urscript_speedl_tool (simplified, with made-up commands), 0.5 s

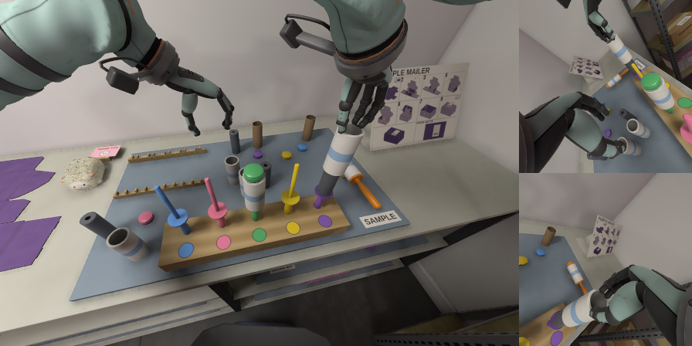R 156 164 268, 2 100 1, 85 -2 53, 27, tips 13 20 105, 18 59 105, 3 59 105. L -99 199 312, -1 100 0, -90 -1 -44, 48, tips 13 -9 104, 18 -70 105, 3 -70 105. Base. Head 3 36. Camera 1305, -1 73 68, 100 1 0

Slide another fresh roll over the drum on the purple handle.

right: speedl(in_tool([0.000, -0.003, 0.096, 0.00, 0.00, 0.00]), a=5)
right: rq_move(169)
right: set_thumb([0.000, 0.000, 0.000])
right: set_index([0.000, 0.000, 0.000])
right: set_middle([0.000, 0.000, 0.000])
left: speedl(in_tool([0.000, 0.000, 0.000, 0.00, 0.00, 0.00]), a=5)
left: rq_move(101)
left: set_thumb([0.000, 0.000, 0.000])
left: set_index([0.000, 0.000, 0.000])
left: set_middle([0.000, 0.000, 0.000])
set_base([0.000, 0.000, 0.000])
set_head([0.00, 0.00])
